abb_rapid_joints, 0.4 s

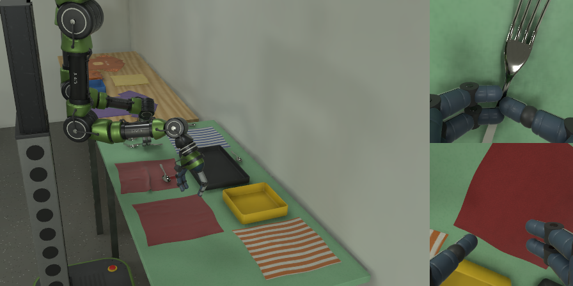R joints 26 -11 110 -20 -64 -148, 399 -418 153, 0 0 -100, -57 82 0, 53, tips 0 -35 145, 12 35 146, -12 35 146. L joints 0 -10 85 -41 -79 -80, 378 290 14, 0 0 -100, 1 100 0, 0, tips 0 7 129, 12 -8 131, -12 -4 129. Torso joints 845. Base. Camera -42 -1776 1014, 32 84 -43, 94 -35 3
T_ROB_R: MoveAbsJ [26.4,-11.0,109.9,-20.3,-63.8,-148.3], vmax, fine, tool0;
T_ROB_R: g_MoveTo 52.8;
T_ROB_R: Set_thumb [0.0,-35.2,145.5];
T_ROB_R: Set_index [11.5,34.7,146.4];
T_ROB_R: Set_middle [-11.5,34.7,146.4];
T_ROB_L: MoveAbsJ [-0.3,-9.6,84.8,-41.1,-78.6,-80.4], vmax, fine, tool0;
T_ROB_L: g_MoveTo 0.0;
T_ROB_L: Set_thumb [0.0,6.8,128.8];
T_ROB_L: Set_index [11.5,-7.8,130.8];
T_ROB_L: Set_middle [-11.5,-3.8,128.8];
Set_torso [845.0];
Set_base [0.0,0.0,0.0];

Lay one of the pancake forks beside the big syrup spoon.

T_ROB_R: g_MoveTo 52.6;
T_ROB_R: Set_thumb [0.0,-35.1,145.5];
T_ROB_R: Set_index [11.5,34.0,146.2];
T_ROB_R: Set_middle [-11.5,34.1,146.2];
T_ROB_L: MoveAbsJ [-0.3,-10.1,87.3,-40.8,-80.1,-81.7], vmax, fine, tool0;
T_ROB_L: Set_thumb [0.0,2.9,126.4];
T_ROB_L: Set_index [11.5,-2.8,128.1];
T_ROB_L: Set_middle [-11.5,-3.3,128.5];
Set_base [0.0,-0.1,0.0];
